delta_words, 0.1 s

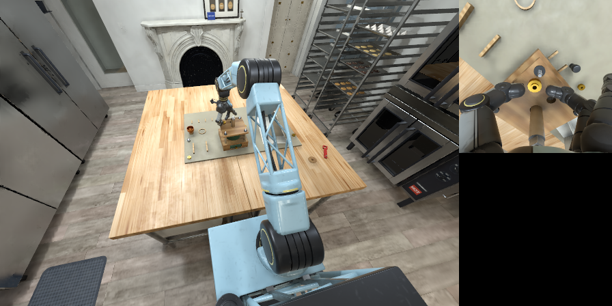R -40 716 886, -1 100 0, 52 0 86, 36, tips 0 -31 158, 30 124 157, 0 29 160, -30 118 163. Base. Camera 1792, 0 77 64, 100 0 0

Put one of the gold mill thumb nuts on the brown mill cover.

R down 11 tipaway 0 open 1t500500500i500500500m500501500r500505496
